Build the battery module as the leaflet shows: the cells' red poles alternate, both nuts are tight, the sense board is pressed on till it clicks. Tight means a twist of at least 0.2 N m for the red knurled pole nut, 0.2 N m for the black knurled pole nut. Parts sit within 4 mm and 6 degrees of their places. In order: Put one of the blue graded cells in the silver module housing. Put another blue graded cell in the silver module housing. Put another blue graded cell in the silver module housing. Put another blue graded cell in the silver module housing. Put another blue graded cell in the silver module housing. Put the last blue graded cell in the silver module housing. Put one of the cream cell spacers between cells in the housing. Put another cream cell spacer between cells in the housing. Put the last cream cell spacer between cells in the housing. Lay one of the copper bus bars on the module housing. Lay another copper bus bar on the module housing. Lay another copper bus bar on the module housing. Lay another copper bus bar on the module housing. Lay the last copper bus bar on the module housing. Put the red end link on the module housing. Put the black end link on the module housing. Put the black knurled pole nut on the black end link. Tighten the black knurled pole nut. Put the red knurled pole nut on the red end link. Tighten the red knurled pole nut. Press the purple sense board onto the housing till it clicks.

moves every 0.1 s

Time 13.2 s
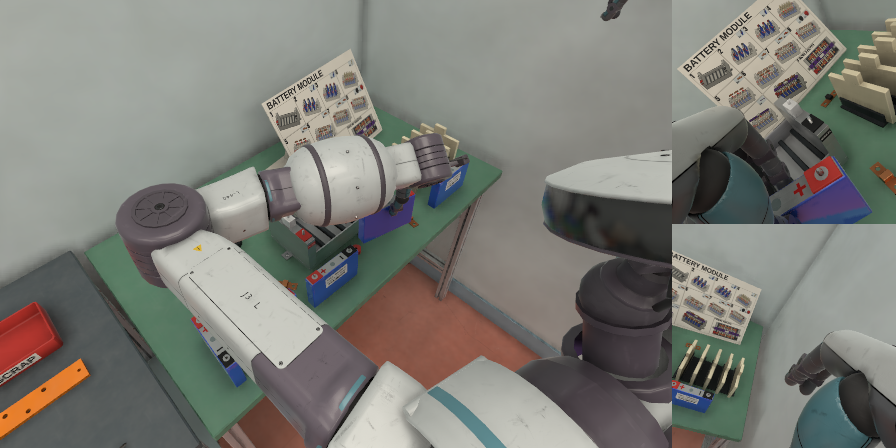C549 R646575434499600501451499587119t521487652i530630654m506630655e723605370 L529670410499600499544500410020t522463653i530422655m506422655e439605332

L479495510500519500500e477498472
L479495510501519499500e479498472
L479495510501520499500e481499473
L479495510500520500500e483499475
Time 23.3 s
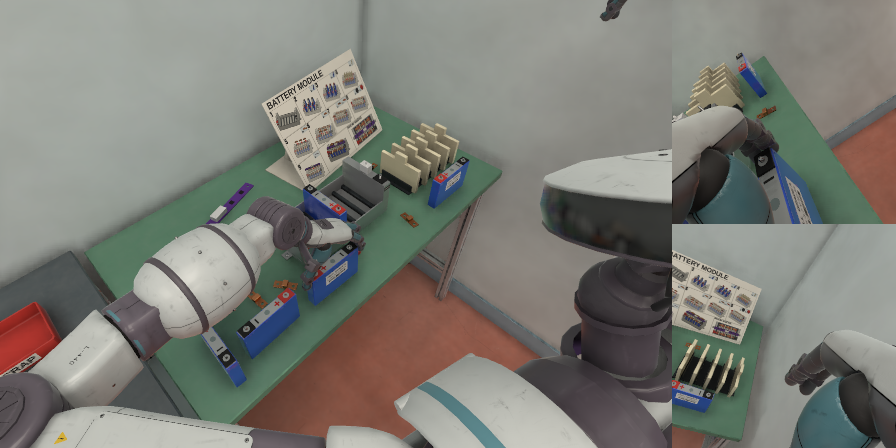C549 R646576434499600500451499587119t521487652i530630654m506630655e723605370 L497686378501600500426501432119t523525645i530361648m506362650e411617270

L501480499
hold
Lt497478506i500518506m501513502
hold
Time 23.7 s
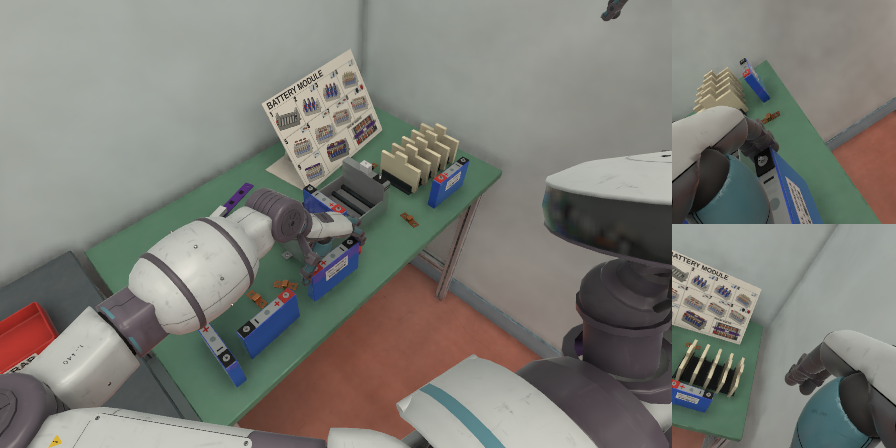C549 R646575434499600501451499587119t521487652i530630654m506630655e723605370 L497682377501600500426501432119t523525645i530361647m506362650e411615270

L500496500
L500488500e500492501
L500477501e500489501
L501466504500497500500e500485502
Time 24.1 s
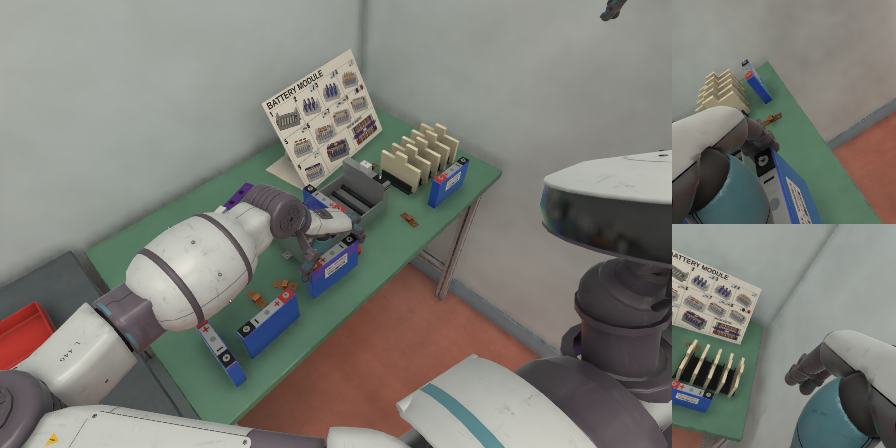C549 R646575434499600501451499587119t521487652i530630654m506630655e723605370 L497678378501600500426501432119t522525645i531361648m506362650e411613270

L502461507500494500500e501483505
L503458514500490500500e501480509
L503459521500485500500e502480514
L504466526500482500500e504481520
